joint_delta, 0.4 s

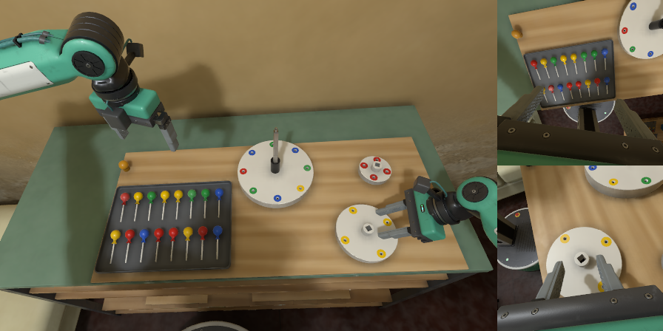R joints 85 64 -99 87 129 -70 -87, 582 -342 92, -11 62 -78, 99 16 0, 50. L joints 112 44 -91 109 109 -98 66, 519 186 326, 0 0 -100, 0 -100 0, 110. Torso joints 606. Base. Camera 246 -153 763, 51 22 -83, 31 -95 -7

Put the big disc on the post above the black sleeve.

R453483503501490550487486 B500500500
